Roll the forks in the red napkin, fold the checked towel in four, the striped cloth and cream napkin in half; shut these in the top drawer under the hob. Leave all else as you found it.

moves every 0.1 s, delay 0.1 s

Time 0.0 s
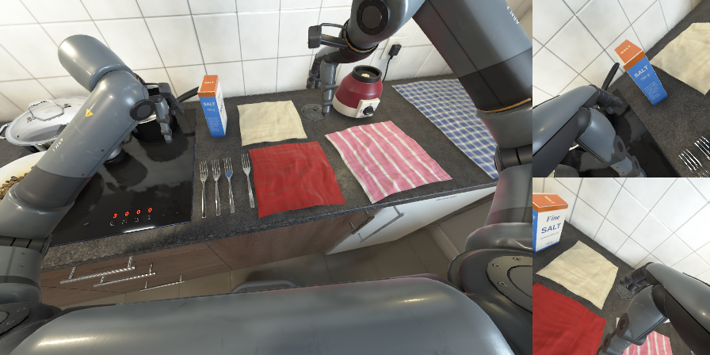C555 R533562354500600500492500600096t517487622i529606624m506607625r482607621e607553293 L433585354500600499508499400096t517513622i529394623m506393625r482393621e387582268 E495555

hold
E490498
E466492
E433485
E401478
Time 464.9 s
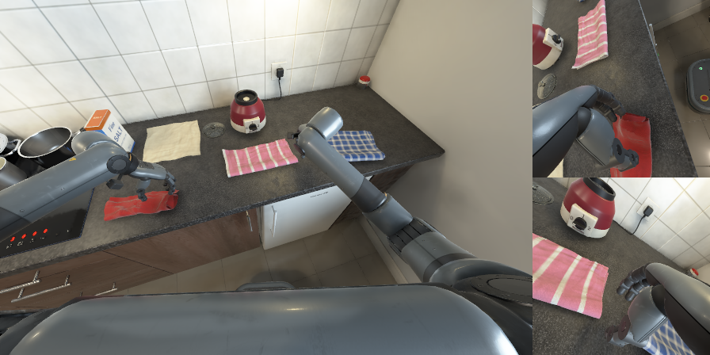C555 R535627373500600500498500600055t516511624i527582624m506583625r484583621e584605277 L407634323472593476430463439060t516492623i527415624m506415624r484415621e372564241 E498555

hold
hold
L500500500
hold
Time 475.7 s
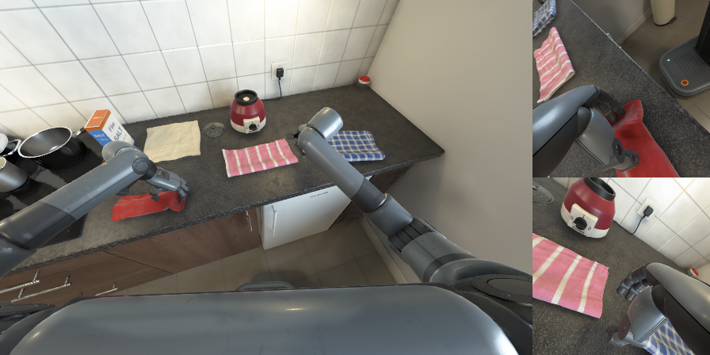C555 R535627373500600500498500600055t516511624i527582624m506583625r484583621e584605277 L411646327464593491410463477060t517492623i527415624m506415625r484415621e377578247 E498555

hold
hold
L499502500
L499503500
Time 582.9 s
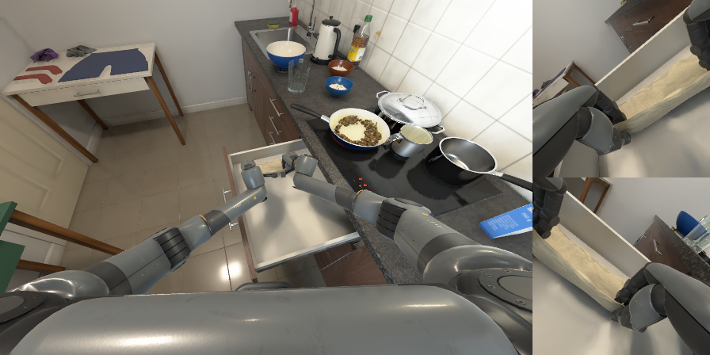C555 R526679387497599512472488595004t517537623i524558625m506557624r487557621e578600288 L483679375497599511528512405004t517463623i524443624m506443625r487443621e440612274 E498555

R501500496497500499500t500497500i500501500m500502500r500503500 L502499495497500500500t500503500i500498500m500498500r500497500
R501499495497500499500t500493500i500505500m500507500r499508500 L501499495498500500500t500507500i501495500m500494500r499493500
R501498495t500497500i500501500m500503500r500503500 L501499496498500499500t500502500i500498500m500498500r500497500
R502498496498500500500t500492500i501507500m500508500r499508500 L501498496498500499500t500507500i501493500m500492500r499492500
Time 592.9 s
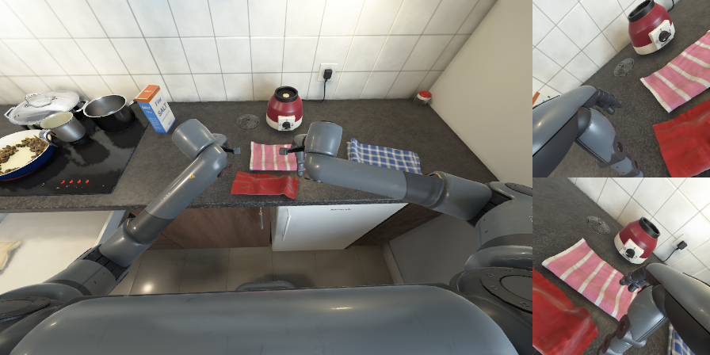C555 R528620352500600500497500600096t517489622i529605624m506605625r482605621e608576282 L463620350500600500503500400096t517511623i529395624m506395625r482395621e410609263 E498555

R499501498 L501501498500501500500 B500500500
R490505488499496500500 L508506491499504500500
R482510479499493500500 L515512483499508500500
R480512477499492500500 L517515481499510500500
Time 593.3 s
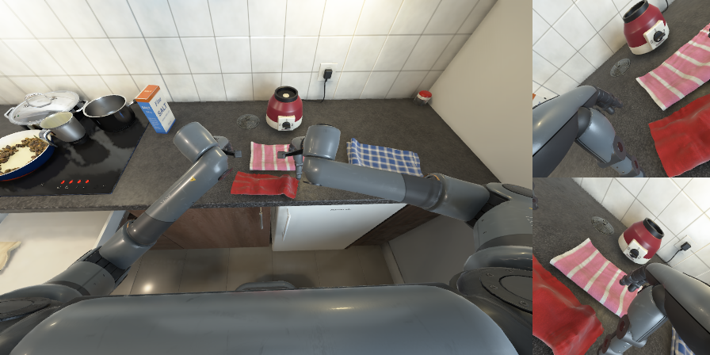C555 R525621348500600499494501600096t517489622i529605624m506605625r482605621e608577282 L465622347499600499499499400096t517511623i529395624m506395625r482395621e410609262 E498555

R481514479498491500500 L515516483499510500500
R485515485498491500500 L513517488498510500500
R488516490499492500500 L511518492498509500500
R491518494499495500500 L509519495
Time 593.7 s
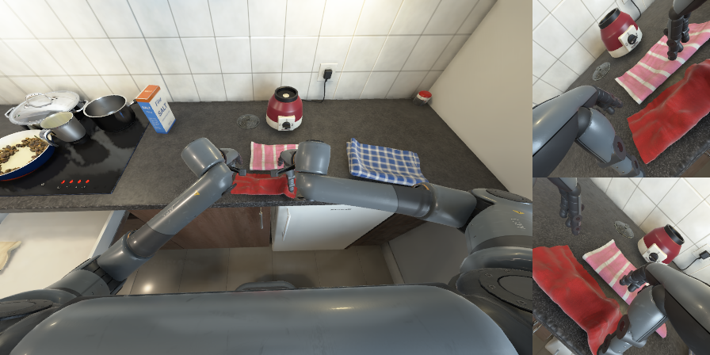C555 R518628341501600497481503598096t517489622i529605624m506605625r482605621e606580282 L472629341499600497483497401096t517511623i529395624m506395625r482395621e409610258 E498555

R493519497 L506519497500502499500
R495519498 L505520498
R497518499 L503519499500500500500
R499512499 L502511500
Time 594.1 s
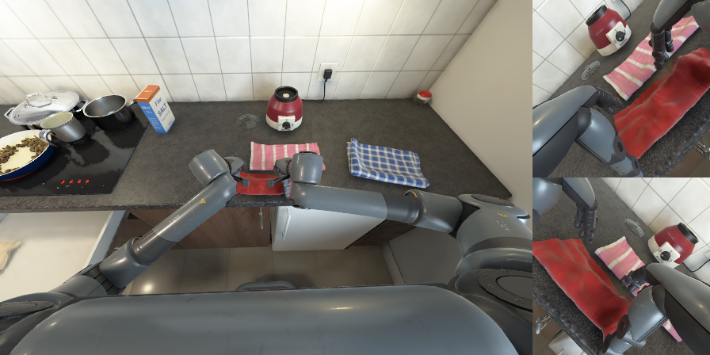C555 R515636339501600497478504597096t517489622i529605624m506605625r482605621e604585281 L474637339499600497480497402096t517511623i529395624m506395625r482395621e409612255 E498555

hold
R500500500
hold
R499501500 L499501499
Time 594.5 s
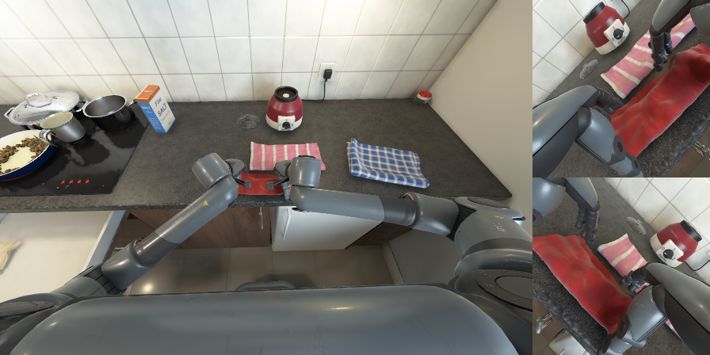C555 R515638339501600497478504597096t517489622i529605624m506605625r482605621e603586280 L475639339499600497480497402096t517511623i529395624m506395625r482395621e409612254 E498555

R500506499e500499500 L499506499
R500511497 L500511499
R500511497 L500512499
R500508497 L500509499
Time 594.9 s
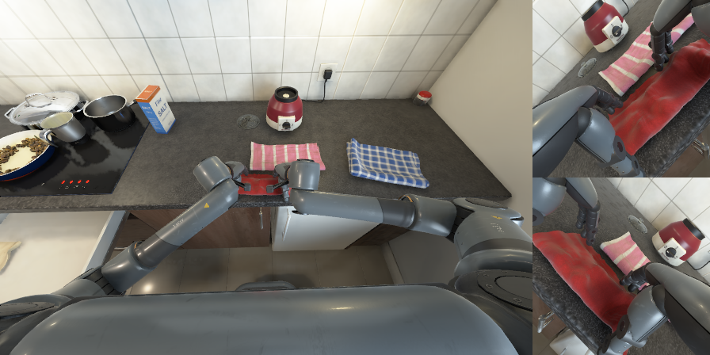C555 R515642338501600497478504597096t517489622i529605624m506605625r482605621e603586280 L474643339499600497480497402096t517511623i529395624m506395625r482395621e409612253 E498555

R500505498 L500505499
R500503498 L501503500
R500503499 L500503500
hold
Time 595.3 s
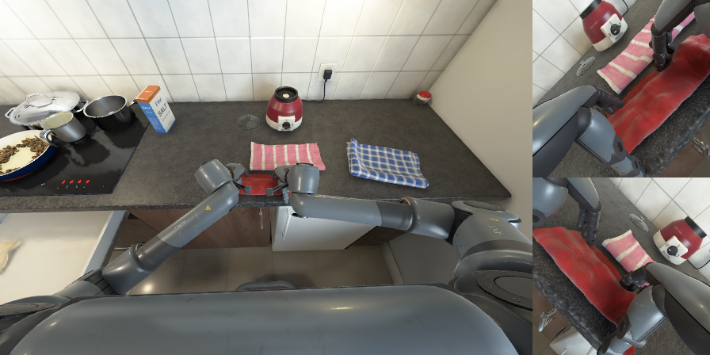C555 R515643338501600497478503598096t517489622i529605624m506606624r482605621e603588280 L475645339499600497480497402096t517511623i529395624m506395625r482395621e409613252 E498555

R500502500 L500502500
hold
R500502499m500499501
R500502497 L500502497
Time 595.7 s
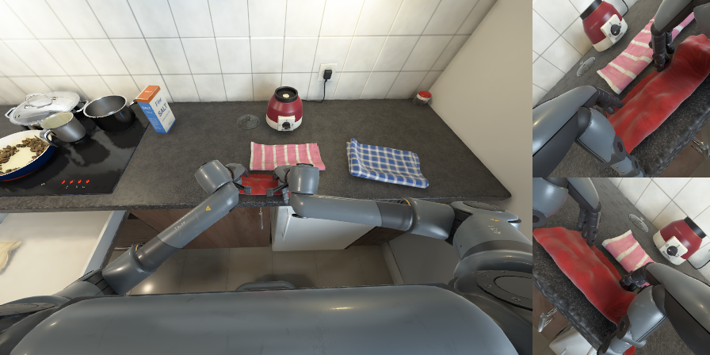C555 R515643338501600498478503598096t517489622i529605624m506606624r482605621e603588279 L475645339499600498480498402096t517511623i529395624m506395624r482395621e409613252 E498555

R500502494 L500502494
R500502492m500497501 L499502492
R501502491499500500500 L499502491m500502500
R501502491 L500502491m500503500
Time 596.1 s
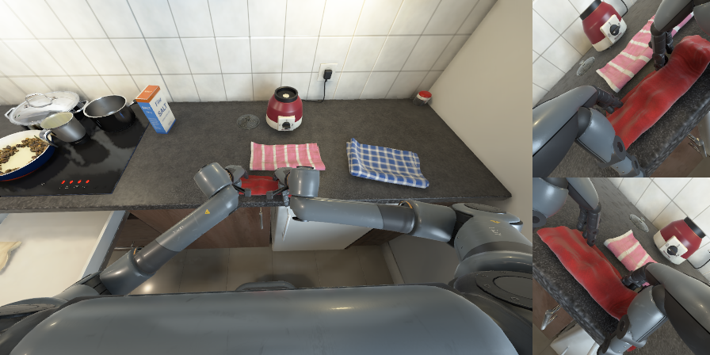C555 R515643335501600498478502598096t517489622i529605624m506607625r482605621e604588278 L475645336499600498480498402096t517511623i529395624m506393624r482395621e409613249 E498555

R501502492m500496500 L500502492m500503501
R500502492 L500501492m500503501
R500502492m500496500 L500501492m500503501
L499502495
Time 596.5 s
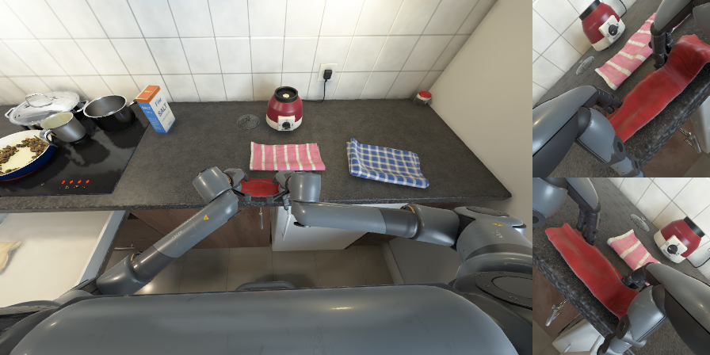C555 R515643332501600498478502598096t517489622i529605624m506605624r482605621e604589277 L475645333499600498480498402096t516511622i529395624m506394624r482395621e408613247 E498555

Lm500503501
hold
Ri500499500m500498501 L500502499m500503501
Rt500503501i500497501m500495501r500498500 Lt500499501i500504501m500504501r500502500
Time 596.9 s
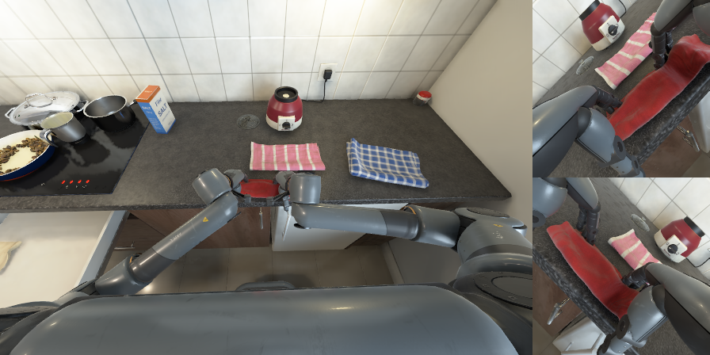C555 R515643332501600498478502598096t517489622i529605624m506604624r482605621e605589276 L475645332499600498480498402096t516511622i529395624m506395625r482395621e408613247 E498555

R500503499502500501500t500508502i500498501m500497501r501493500 L500504499502500499500m500501500r501506500
R500505499506500502500t500507501i499495501m500496500r500498500 L500505499506500499500t500494502i500506502m500503501r501507500
R500506499508500502500i499494500m500495500r500496500 L500506497507500499500t500495501i500504500m500504500r500502500
R499506499507500502500t500504500i500496500r500496500 L500506497507500498500t500495501i500504500m500505500r500504500
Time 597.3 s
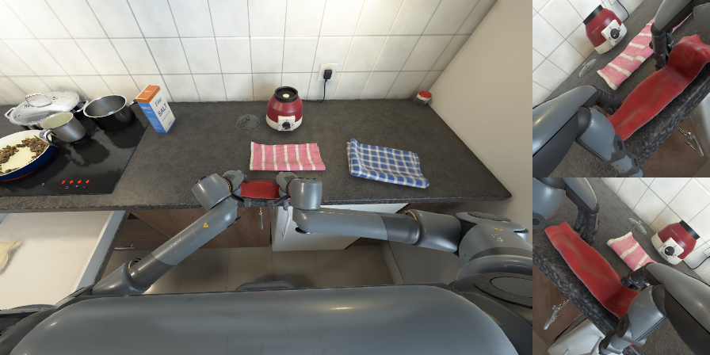C555 R515644332499600504478495597088t517496624i528600625m506602625r483601621e605590274 L475645332500600504480504402093t517508623i528400625m506396625r483401621e407613244 E498555

R499504499505500501500m500495500r500496500 L500504498505500499500i500502499e496499492
Rt500504500i500496500m500495500r500496500 L500503498t500496500i500503499m500505500r500504500
R500502500501500500500i500495500m500495500r500496500 L500503498500500500500t500494500i500504499m500505500r500504500
R500502499t500504500m500495500r500496500e501498501 L500502498500500500500t500494499i499507499m500505500r500504500
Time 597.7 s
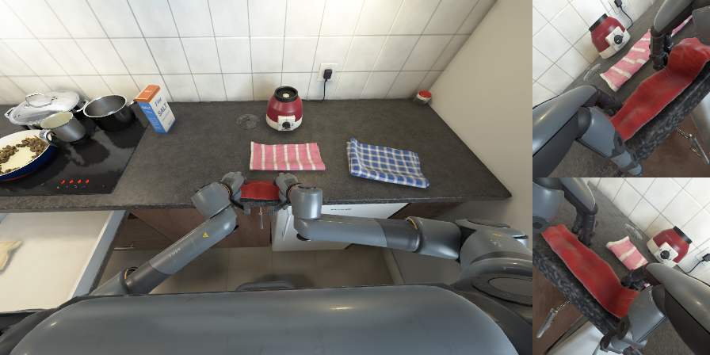C555 R514645332498599511478488597080t517500624i528597625m506597624r483596621e606591271 L475646332502599511481511403083t517502625i528404626m506402625r483405621e406613240 E498555

R500501498501500500500t500503500i500495500m500494500r500496500 L500502497501500500500t500500499i500501499m500505500r500504500
Rt500504500i499495500r500496500 Lt500498499i500503499m500505500r500504500
R499501499500500500500t500504500i499494500m500495500r500496500 L500502498500500500500t500496500i500504500m500505500r500504500
R499502499501500501500t500504500i499494500m500495500r500496500 L501502498500500500500i500505500m500505500r500504500
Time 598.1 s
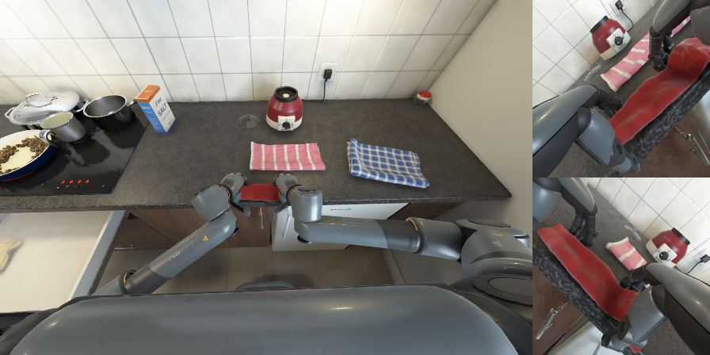C555 R514645331497599513478487597071t517504624i528592625m506592624r483591621e606591271 L475646331502599513481513403074t517498624i528408625m506406624r484410621e406613238 E498555

R500502498t500503500i499494500m500495500r500496500 L501501497501500500500t500495500i499506500m500506500r500504500
R500501497501500500500t500501500i500498500m500499500r501494500 L500501496t500496500r500505500
R500501497t500507500i500496500m500497500 L500501496501500500500t500496500i500505500m500505501
R499501497t500510499i500494500m500496500r500496500 L500502497501500499500t500496500i499505500m500505500r500505500
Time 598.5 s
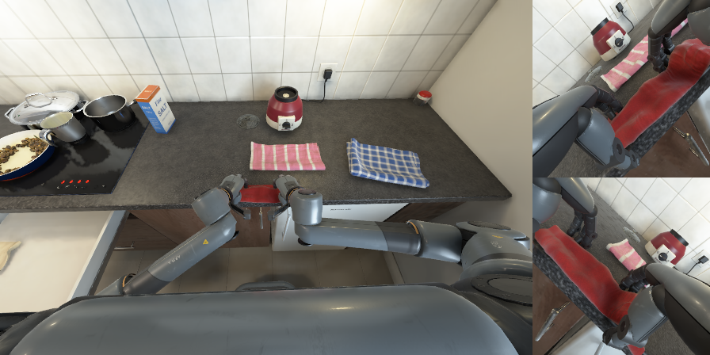C555 R514645331497599515478484596065t517507624i527588624m506589624r484585621e606592270 L476646330503599515480515403064t517493624i527413625m506411624r484415621e406613237 E498555

R499501497501500500500t500514499i499491500m500495500r500497500 L500502497501500499500t500496500i499505500m500505500
Ri499491500m500494500r500496500 L500502497501500500500t500496500i500505500m500505500r500505500
R500501498501500501500t501512499i499489500m500492500r501494500 L500501497501500500500t500496500i500505500m500505500
R500501498t501511498i499489499m500493499r501494500 L500501497t500496500i500505500m500505500
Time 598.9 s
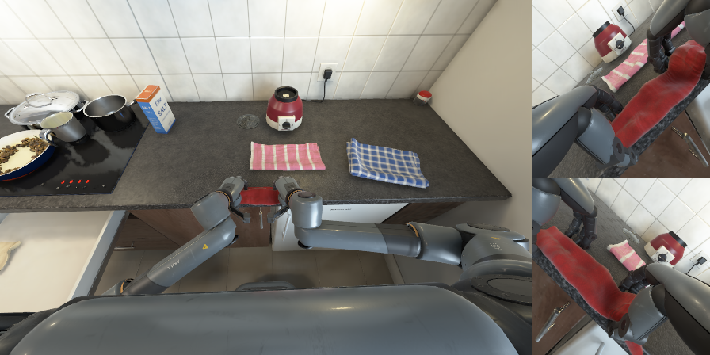C555 R513645330496598517478482596044t517521623i527581625m506582624r484580621e606592269 L476646328504598517480518404054t517488624i527418625m506416624r485421621e406613234 E498555

Ri499490499m500494500r501494500 L500501498500500500500m500505500
R501502500t500504499m500496500r500494500 Lt499500500i500501500m500500501r500502500
Rt500500501i500496500 Lt500494499i500504500m500502500r500503500
Ri500497500r500496500 L500502501t501487498i499508499m500504499r500503500
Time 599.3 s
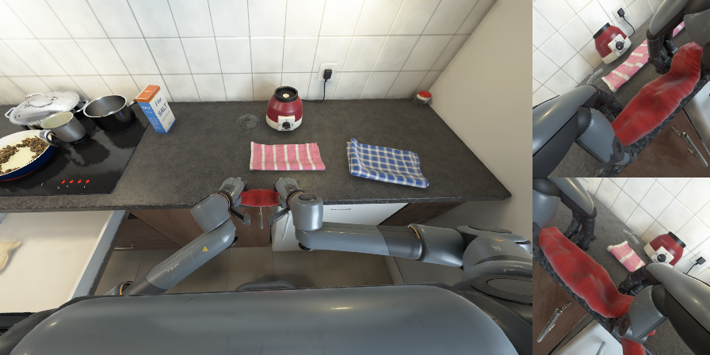C555 R513645329496598518478482596035t518525622i526575624m506576624r485573621e606592269 L476646328504598518480518404049t517485624i527421625m506419624r485423621e406613233 E498555

Rt500499500 Lt501484498i499510499m500505500r500503500
Rt500499500m500499500r500498500 Li499509499m500505500r500503500
Lt501491499r500504500
Rt500499500 Lt501494499i500504500m500503500r500504500
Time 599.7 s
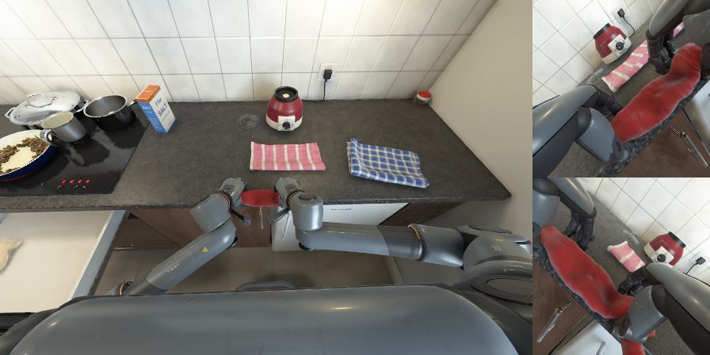C555 R514645329496598518478482596036t517523623i526575624m506575624r485570621e607592269 L476646328504598518480519404038t517479623i526426624m506423624r485426621e406613233 E498555

Ri500498500 Lr500503500
R500502500500500500500t500499500 L499502501500500500500t500495499
R500502499501500500500t500498500i500499500r500502500 L500502499502500500500t500501500i500499500m500500501r500498500
R500502498502501500500t500497501m500500501r500505500 L500502498503499500500t500500501i500501500r500499500
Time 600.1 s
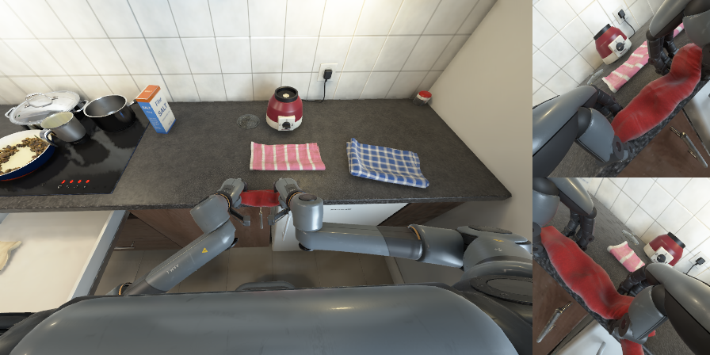C555 R513645329495598519478481596037t517522623i526575624m506575624r485570621e607592269 L476646328504598519480520404037t517479623i526427625m506425624r485430621e405613233 E498555

R500501497502501500500t500499501i500500501m500501501r500503500 L500502497503500500500t500495500i500503500m500501500r500501500
R500501496502500500500r500499500 L501502496503500499500t501489498i500506499m500503499
R500501497502500501500t500507499i500497500m500498500 L501502496503500499500t501486497i499508499m500505499r500503500
R499501497503500501500t501512498i499492499m500495499r500497500 L501501497503500499500i499508498
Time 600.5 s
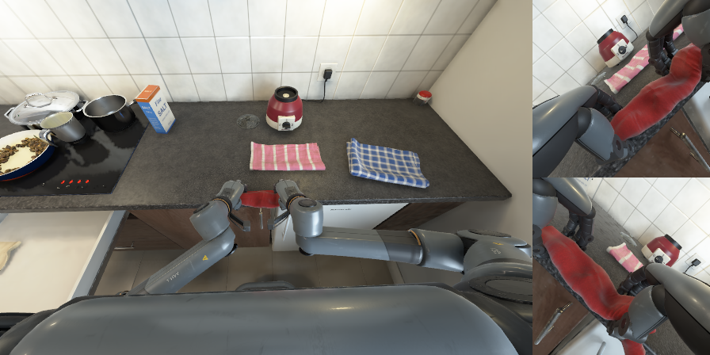C555 R513645327495597522479477595040t517520624i526577625m506576625r485572621e607593267 L476646326505597524481525405032t517475623i526428624m506426624r485430621e406613229 E498555

R499500498503500501500t501514497i499491498m500495499r500498500 L500501498504500499500m500503500r500502500
R500500498503500501500t501511497i499492498m500495499r500497500 L500501498505500499500t501492498i500506499m500503500r500502500
R500500498503500500500t500508499i500493499m500496500r500497500 L500500498505500499500r500502500
R500500498504500500500t500506499 L501500498505500499500t501493499i500504500m500502500r500502500
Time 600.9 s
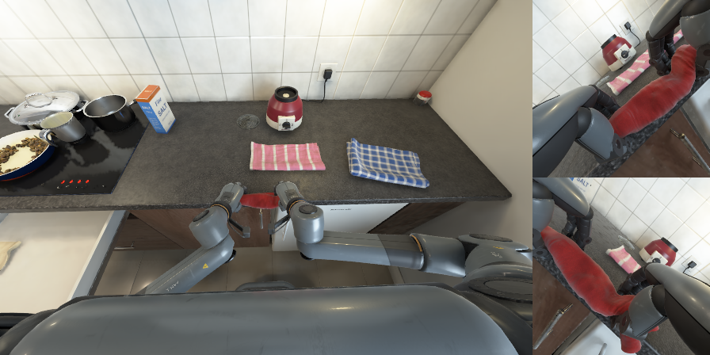C555 R513645326494596527479473594022t518532621i526570624m506571624r485569621e607594265 L477646325506595531481531407021t517470622i525434623m506430624r486433621e406612224 E498555

R500500498504500501500t500505499m500497499r500498500 L501500498506500499500t500493499i500504500m500502500r500502500
Rt501506499i500494499m500496499r500497500 Lm500502500r500502500
Rr500497500 L500500499t501493498i500504499m500503499r500503500
L500500500t501493499i500505499m500503500r500503500
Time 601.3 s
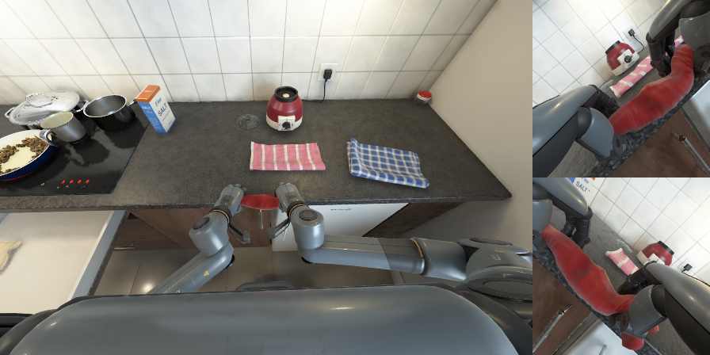C555 R513645326493595531479468593014t517536621i525565624m506567624r486565621e607595263 L477646324508593537482537409015t517467622i525436624m506433624r486436621e407612220 E498555

Ri500496499m500497500r500497500 Lt501494499i500504499
Rt500499500i500499500m500499500 Lt500499500i500501500m500500501r500502500
R500500500t500497501i500501501 Li500501500r500502500
Rr500498499
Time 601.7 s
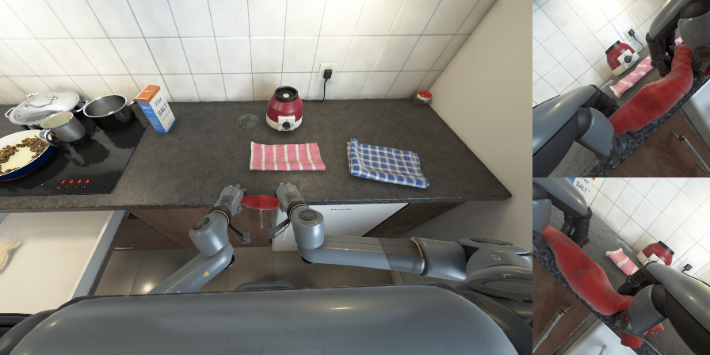C555 R513645326493595531479468593013t517535622i525564624m506566624r486563622e607595263 L477646324508593537482537409014t517467622i525438624m506434624r486438621e407612220 E498555

hold
Rm500500501 Lt500497500i500502500m500501500
Rt500499501 Lt501496500
Rt500502499i500498499m500499500 Lt501494499i500503500
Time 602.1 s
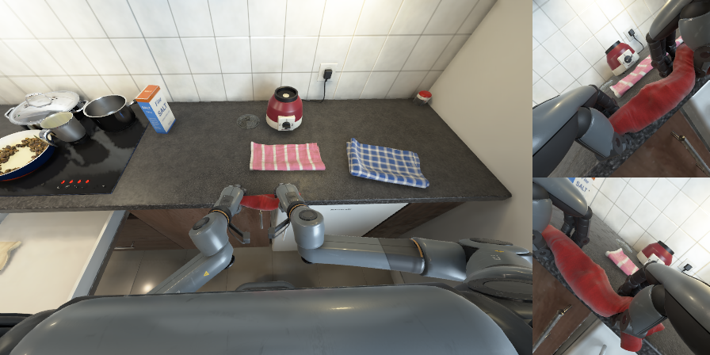C555 R513645326493595531479468593017t517532623i525565625m506566624r486562621e607595263 L477646324508593537482537409014t517467623i525438624m506435624r486439621e407612220 E498555

R500499500t500504499i500497499m500498499r500499500 L500500500t501493498i500504499m500502499r500502500
R500499499t501507498i500496499m500497499 L500499500t501491497i500505498m500503499
R500499499 L500499500t500495499i500503499m500502500
R500499499t501505499 L500499499501500500500t500497500i500501500m500500501
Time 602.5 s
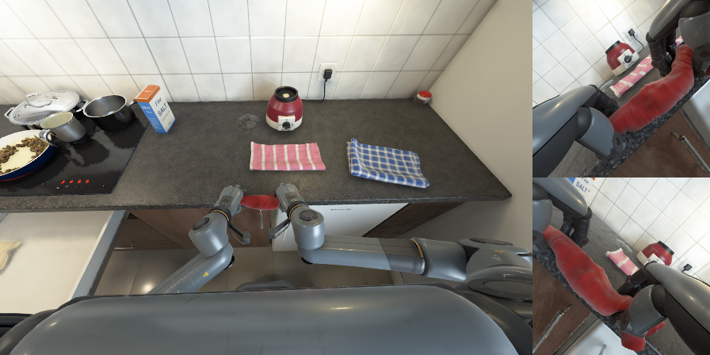C555 R513645325493595531479469593012t517535622i525562624m506565624r486561621e607595263 L477646324507593536482537409010t517465622i525440623m506437623r486441621e407612219 E498555

R500498499t500504499i500498500r500499500 L500498499
R500498498t500504499 Li500502500r500501500
R500498499t500505499m500498500r500499500 L500498500t500496499i500503500m500501500r500502500
R500498499i500498499r500499500 L500498499
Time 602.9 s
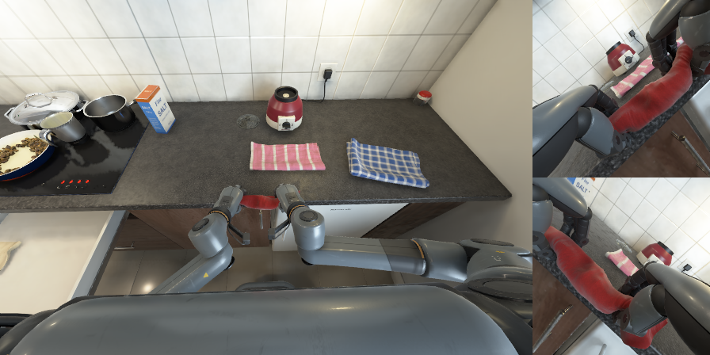C555 R513644325493595531479469593009t517537622i525561624m506564624r486560621e607595263 L477646323507593537482538409011t517465623i525439624m506437624r486441621e407612219 E498555

Rt501505499i500497499m500498500r500498500 L500498499m500502500
R500498499t501506498i500497499m500497499 Lt500495499i500504499r500501500
Rt501507498i500496499m500497499
Rt501508497i500495499m500497499 Lr500502500
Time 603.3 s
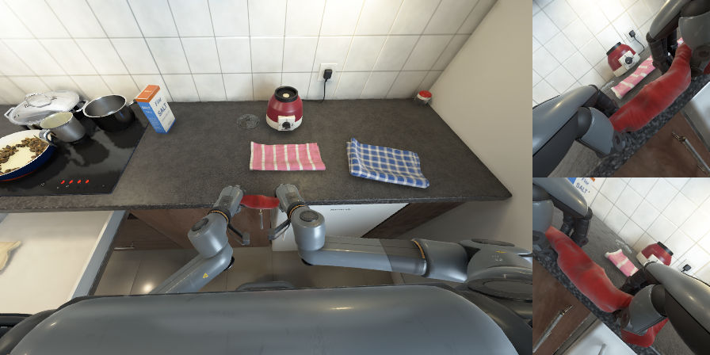C555 R513644324493595531479469593006t517539622i525560623m506562624r486559621e608595262 L477645323507593537482538409008t517464623i525440625m506439624r487442622e407612219 E498555

Rt501509497m500497499r500499500 Lt500495499i500504499m500501500
Ri500495499
Rm500497499 Lr500502499
Rr500499500 Li500505499m500501500
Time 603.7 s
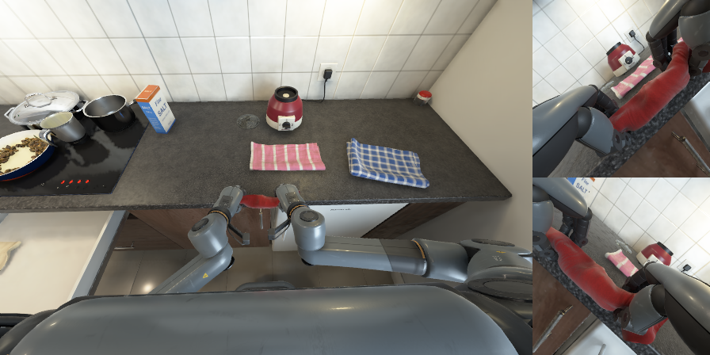C555 R513644324493595531479469593004t516540621i525560624m506561624r486558621e608595262 L477645323507593537482538409007t517464623i525440625m506439624r487443622e407612218 E498555

Rt502508497i500494498 Lt500495499
Rr500499500 Lt500494498m500501499
Li500505498m500501499r500502500
hold
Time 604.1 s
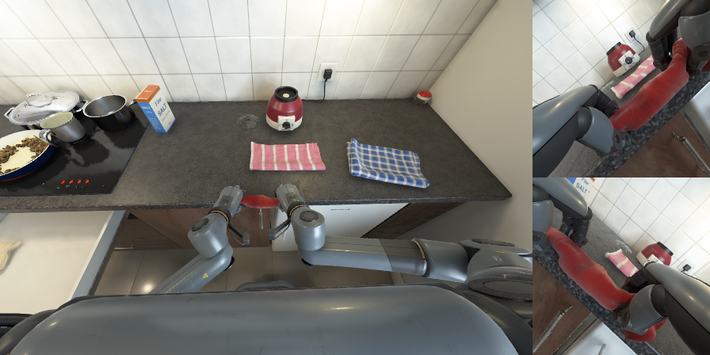C555 R513644324493595531479469593001t517542621i525559624m506560623r486557621e608595262 L477645323507593537482538409007t517463623i525440625m506440624r487444621e407612218 E498555

Lm500501500
hold
hold
R500496501 L500496500
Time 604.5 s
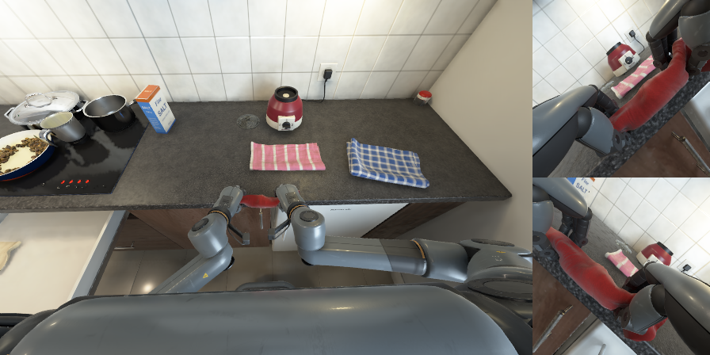C555 R513644324493595531479469593001t517542621i525559624m506560623r487557621e608595262 L477645323507593537482538409006t517463623i525440625m506441624r487445621e407612218 E498555

R500493502 L500492501
R501492503e502495505 L500490503e496499508
R501492505 L500490505
R500491507 L500491507
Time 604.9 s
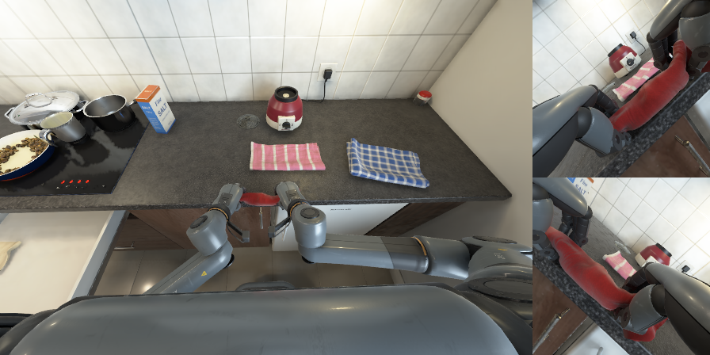C555 R513641326493595531479468593001t517542621i525559623m506560623r487557621e608594264 L477642324507593537482538409006t517463623i525440625m506441624r487445621e406612220 E498555

R500491509 L500491509
R500490511 L500490511
R500490514 L500489514t501493498i499507498
R500490517 L500490517t501491498m500501500
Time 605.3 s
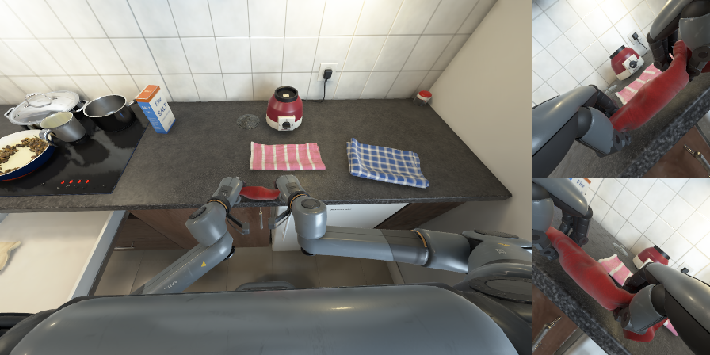C555 R513637330493595531479469593001t517542621i525559623m506560623r487557621e608592266 L477638329507593537482538409006t517463623i525440625m506441624r487446621e406612225 E498555

R499491518 L500491517t501490497i499508498
R499494512 L500494511t501488496i499509497m500502499
Lt501487495i499511497
Lt501486495m500502499
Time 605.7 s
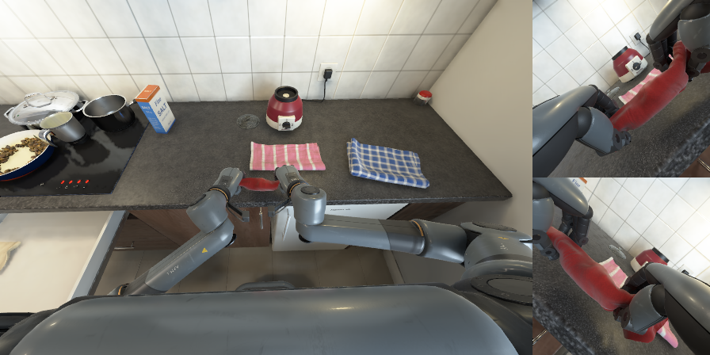C555 R513634336493595531479469593001t517542621i525559623m506560623r487557621e607591269 L477635334507593537482538409004t517462623i525440625m506442623r487446621e406613231 E498555

hold
hold
Li499512496
hold
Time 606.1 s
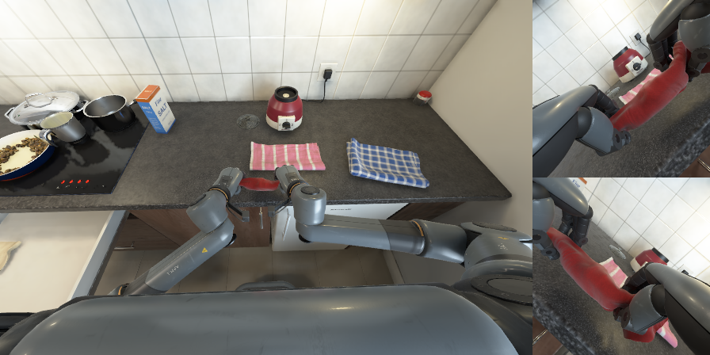C555 R513634336493595531479469593001t517542621i525559623m506560623r487557621e607591269 L477635334507593537482538409004t517462623i525439625m506443623r487446621e406613231 E498555

L500500500
hold
hold
hold
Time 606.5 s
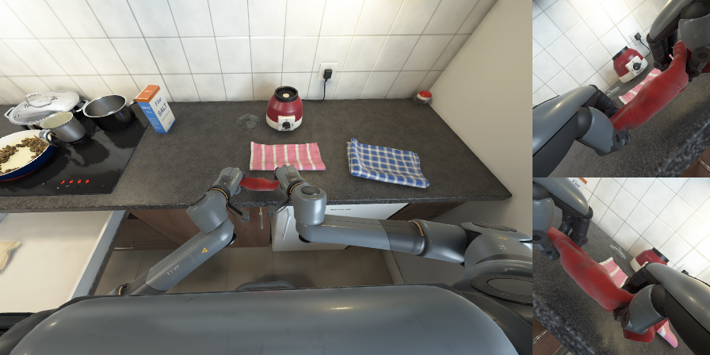C555 R513634336493595531479469593001t517542621i525559623m506560623r487557621e607591270 L477635334507593537482538409004t517462623i525439625m506443623r487446621e406613231 E498555

R500490502e502494505 L500490502
R500480505e502490509 L500481504
R500476506 L500477505
R500477506 L500476506
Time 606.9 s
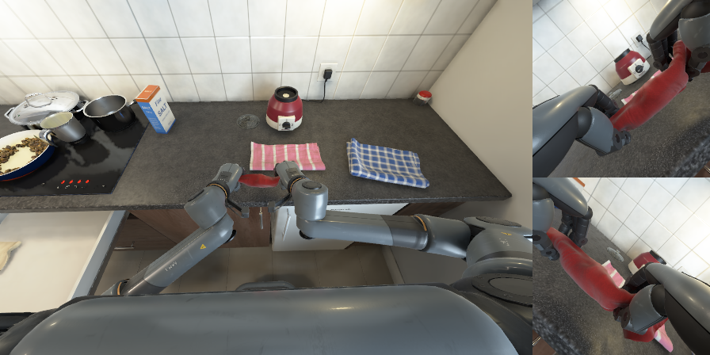C555 R513629337493595531479468593001t517542621i525559623m506560623r487557621e607589271 L477630336508593537482538409004t517462623i525439625m506443623r487446621e406613233 E498555

R500477506m500498500 L500477505r500501500
R501478505 L500478504
R500486503t501507498 L500486503e497498511
R500495501r500499500
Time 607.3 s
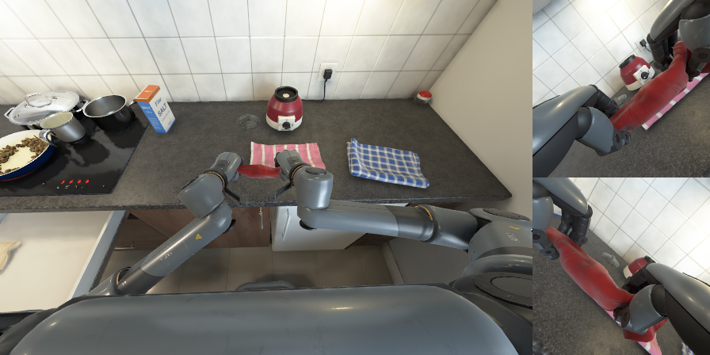C555 R513619340493595531479468593000t517542621i525558623m506559624r487557621e608586275 L477620338507593537482538409004t517462623i525439625m506443623r487446621e405613240 E498555

Rm500498499
Rt502508498i500494499
hold
Rm500497499r500499500
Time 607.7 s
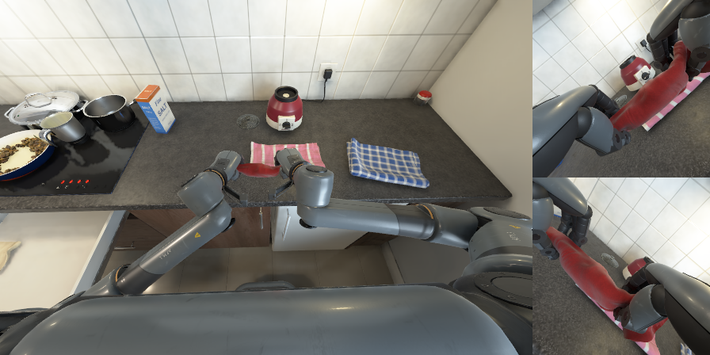C555 R513619339493595531479468593000t517542621i525559624m506559624r487556621e608586275 L477620338507593537482538409004t517462623i525439625m506443623r487446621e405612241 E498555

Rt502509497i499493498r500498500
Rm500496499
hold
B500500502
